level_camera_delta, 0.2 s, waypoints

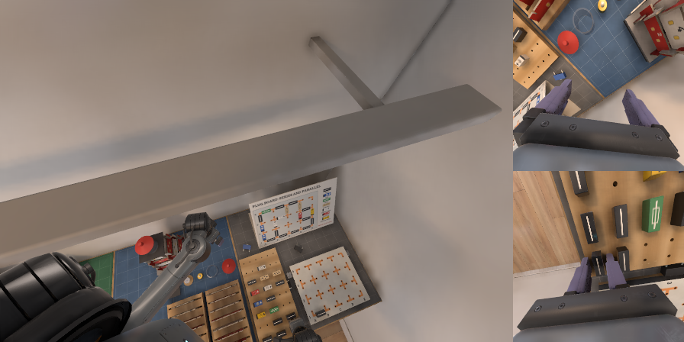R 159 985 -185, 0 100 0, -30 0 95, 30. L -194 832 152, 0 100 0, -84 0 54, 94. Base. Camera 1020, 0 87 49, 100 0 0

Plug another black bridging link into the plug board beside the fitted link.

R500501501500500500473 L500500500 B500500500
